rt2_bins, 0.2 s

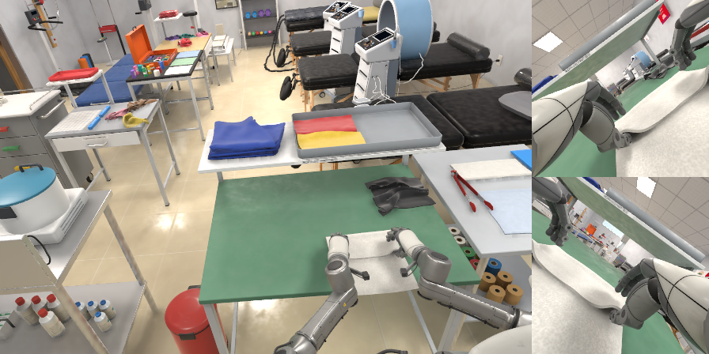R 727 -20 37, 55 7 -83, 82 11 56, 36, tips 14 25 134, 25 76 135, 7 77 136, -11 77 132. L 735 174 39, 55 -12 -83, -81 18 -56, 36, tips 14 -24 134, 25 -77 135, 6 -77 135, -11 -77 131. Base. Camera -148 423 1028, 82 0 -57, -7 -99 -10

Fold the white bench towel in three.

0 127 128 128 128 128 128 168 128 128 128 128 128 128 128 128 128 128 128 128 127 128 128 128 128 128 167 128 128 128 128 128 128 128 128 128 128 128 128 128 128 128
